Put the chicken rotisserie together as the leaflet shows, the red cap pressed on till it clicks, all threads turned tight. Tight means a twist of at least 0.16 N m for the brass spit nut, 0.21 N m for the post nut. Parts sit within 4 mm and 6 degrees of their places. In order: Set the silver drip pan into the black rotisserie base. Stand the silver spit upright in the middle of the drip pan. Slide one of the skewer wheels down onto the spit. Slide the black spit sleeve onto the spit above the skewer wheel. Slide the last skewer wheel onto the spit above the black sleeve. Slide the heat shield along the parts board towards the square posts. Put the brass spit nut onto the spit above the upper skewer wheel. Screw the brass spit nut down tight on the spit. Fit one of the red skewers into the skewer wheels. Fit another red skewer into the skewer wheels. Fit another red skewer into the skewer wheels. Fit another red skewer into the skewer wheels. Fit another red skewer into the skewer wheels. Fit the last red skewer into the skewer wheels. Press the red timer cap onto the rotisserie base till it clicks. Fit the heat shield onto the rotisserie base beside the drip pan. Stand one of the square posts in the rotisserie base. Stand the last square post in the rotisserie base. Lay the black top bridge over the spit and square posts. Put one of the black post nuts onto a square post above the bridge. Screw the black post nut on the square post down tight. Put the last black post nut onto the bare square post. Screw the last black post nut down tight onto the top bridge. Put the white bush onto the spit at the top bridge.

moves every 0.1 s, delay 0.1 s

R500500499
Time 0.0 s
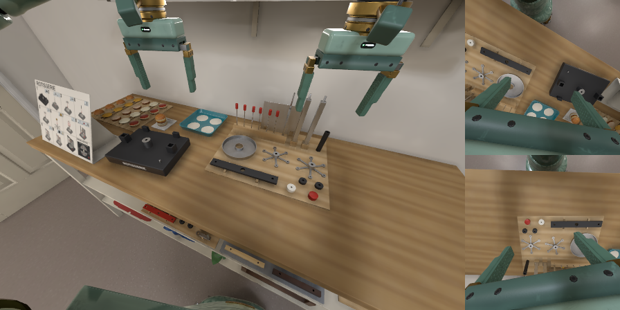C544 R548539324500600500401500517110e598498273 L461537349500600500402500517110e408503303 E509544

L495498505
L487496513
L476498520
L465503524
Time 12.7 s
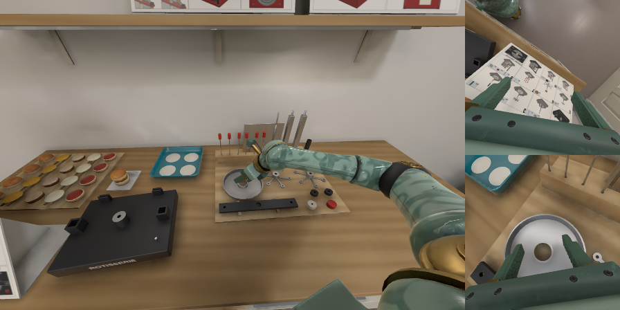C539 R508617363455581539566500576070e598568311 L321548267500600500407500462110e366522217 E477539

R514499483
R511499486
R506499492
hold
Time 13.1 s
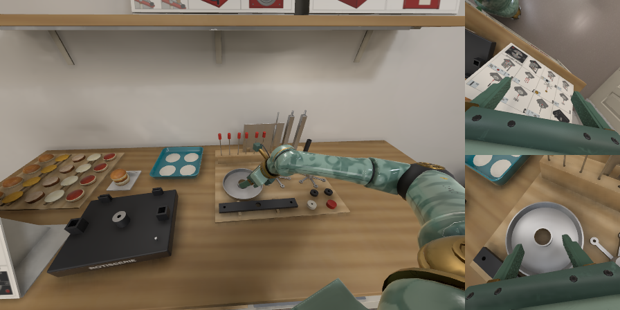C539 R513617357456581539566500575070e604566307 L321548267500600500407500462110e366522217 E477539

hold
hold
R496507503
R492514507
R491518508
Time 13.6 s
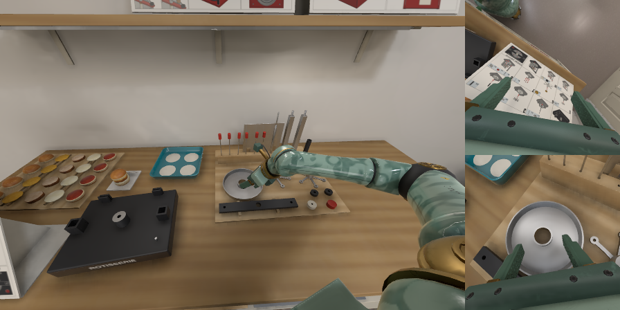C539 R513618357455581539566500575070e604566307 L321548267500600500407500462110e366522217 E477539

R491518508
R492515506
R494511505
R497506503
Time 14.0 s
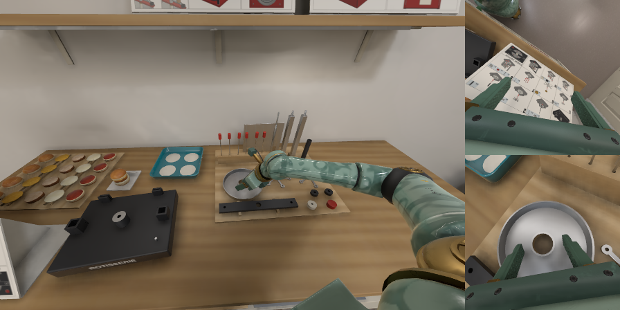C539 R509625361455581539566500576070e599571309 L321548267500600500407500462110e366522217 E477539

hold
hold
R500500500501500500460
R500500500501500500460
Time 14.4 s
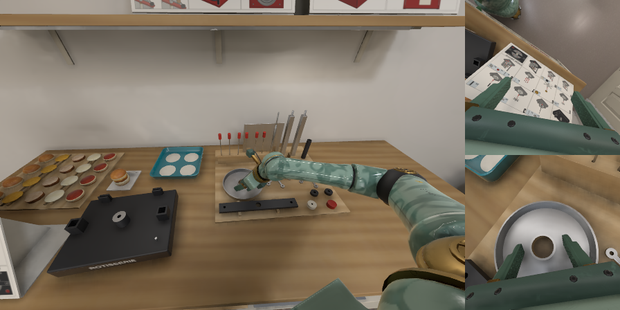C539 R508627361455581539566500576069e598572309 L321548267500600500407500462110e366522217 E477539

R500500500500500500460
R500500500500500500490
R500500500500500500490
R501500500500500500490
hold
hold
R500500500
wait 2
R500491500
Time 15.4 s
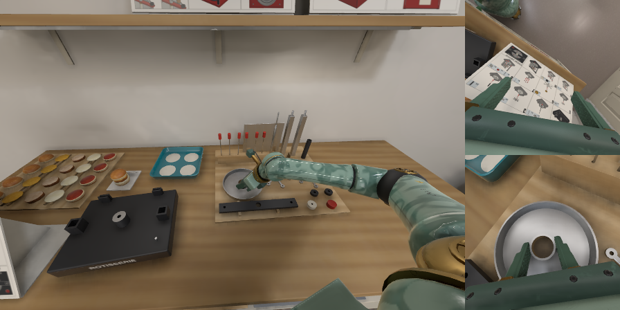C539 R508627361455580539565500576043e598572309 L321548267500600500407500462110e366522217 E477539

R499480499
R492472492
R484470484500499500500
R474469478500495500500
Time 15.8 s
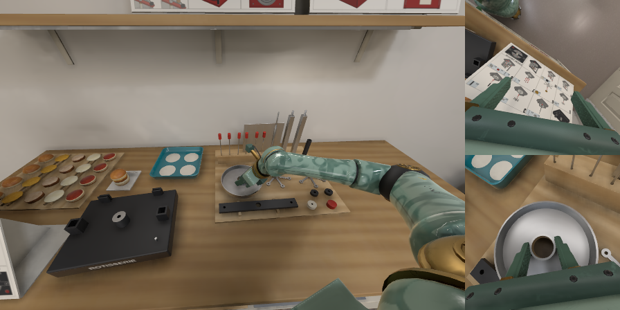C539 R506619359455580539565500576043e598570310 L321548267500600500407500462110e366522217 E477539

R465471475500492500500
R459475474500491500500
R455479475500491501500
R453482476500491501500
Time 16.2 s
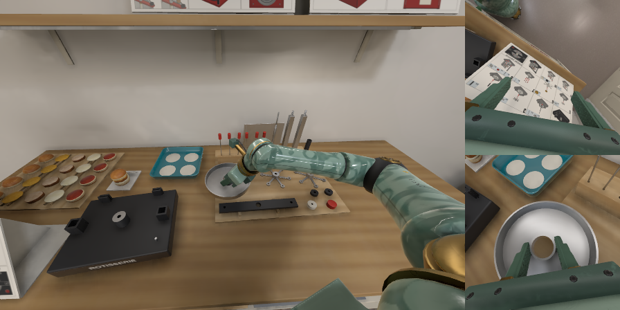C539 R490607349452581534557499582043e590569316 L321548267500600500407500462110e366522217 E477539

R452485477500491500500
R451487478500491500500
R451489478500490501500
R451492478500490501500
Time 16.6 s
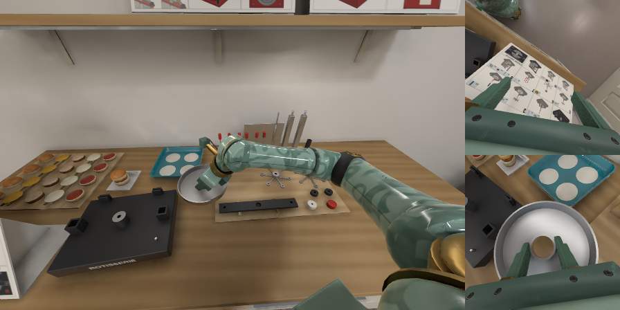C539 R469601339447581527545500589043e572570323 L321548267500600500407500462110e366522217 E477539

R450493479500491501500
R450495479500491500500
R450497480500491500500
R450499480500491501500
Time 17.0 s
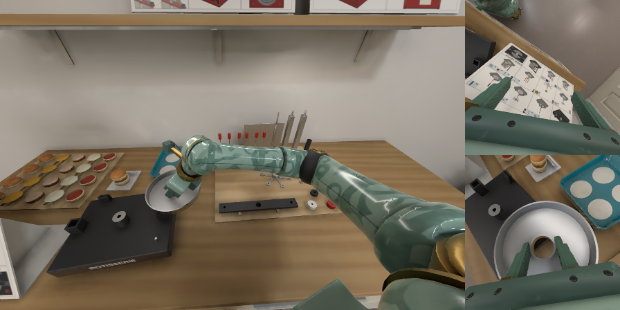C539 R448599331444581519532500595043e552569325 L321548267500600500407500462110e366522217 E477539

R450501479500491501500e453504490
R450504479500491501500
R451507480500491501500
R456509481500492501500
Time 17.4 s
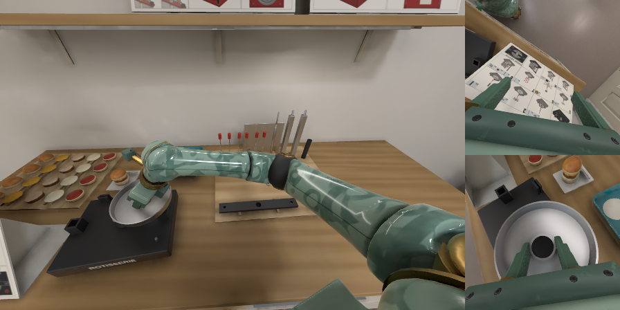C539 R426600322442581511519500598043e531570322 L321548267500600500407500462110e366522217 E477539

R463510483501493501500
R474509487
R483507491500499501500
R492504496
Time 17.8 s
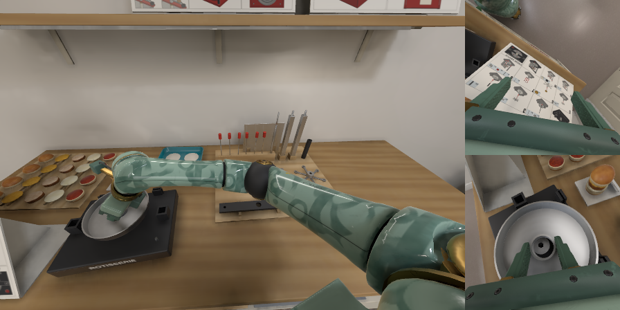C539 R411604315441580507511499599043e516570315 L321548267500600500407500462110e366522217 E477539

hold
R501499500500500500500
hold
R501500500
R502502499
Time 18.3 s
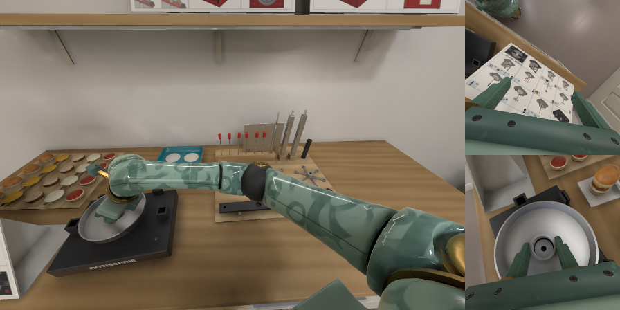C539 R410605315441580506510500599043e514570314 L321548267500600500407500462110e366522217 E477539

R503505499
R502507499
R501507500
hold
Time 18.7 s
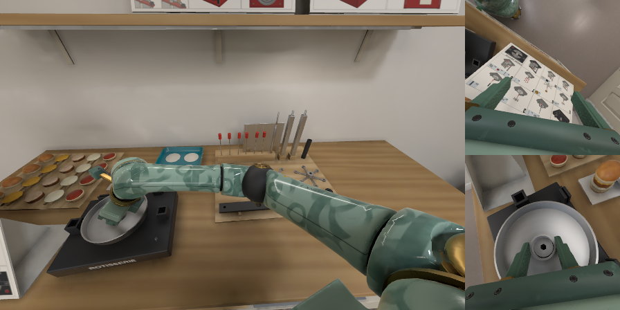C539 R410608315441580506510500599043e515571313 L321548267500600500407500462110e366522217 E477539

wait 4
R501499499
hold
hold
R501509499
R501518499
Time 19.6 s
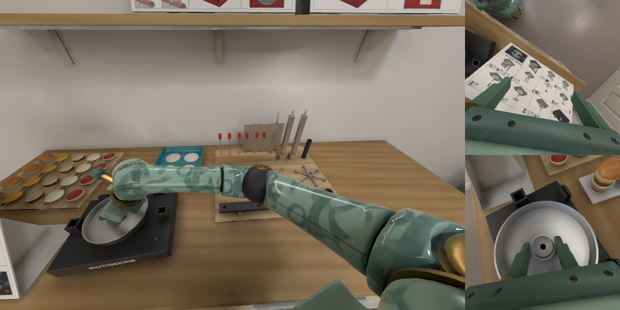C539 R410608315441580507510500599043e515572313 L321548267500600500407500462110e366522217 E477539

R501518500
R501512500
hold
R501501499
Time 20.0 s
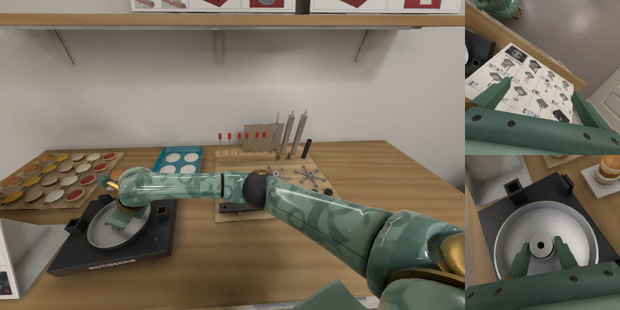C539 R410615315441580506510500599043e516575312 L321548267500600500407500462110e366522217 E477539

hold
hold
R501499500500500500527
hold
hold
